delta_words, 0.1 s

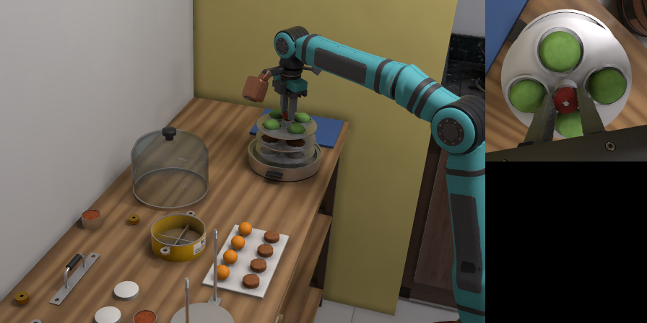R 160 844 1741, 0 100 0, 55 0 -84, 27. Camera 1019, 1 50 86, 100 -3 0

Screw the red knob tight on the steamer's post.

R left 1 cw 35 close 6
